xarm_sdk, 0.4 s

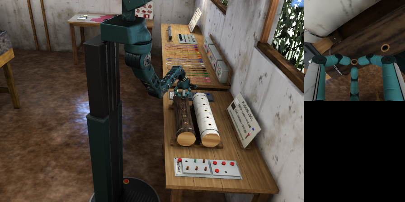R 221 518 132, 0 1 -100, -64 -76 -1, 22, tips 0 -19 136, 16 9 136, -17 10 136. Base. Camera 533 -1090 1063, -27 81 -51, 94 35 5
arm.set_servo_cartesian([221.3, 518.0, 131.6, -179.6, 0.2, -40.1])
arm.set_gripper_position(124)
arm.move_thumb(0.0, -19.4, 136.0)
arm.move_index(16.2, 9.3, 136.1)
arm.move_middle(-16.6, 9.6, 135.8)
base.move(0.0, 0.0, 0.0)

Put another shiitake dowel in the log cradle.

arm.set_servo_cartesian([222.0, 516.3, 142.4, -179.7, 0.2, -40.1])
arm.set_gripper_position(144)
arm.move_thumb(0.0, -20.7, 136.2)
arm.move_index(17.9, 10.8, 136.3)
arm.move_middle(-18.5, 10.2, 136.0)
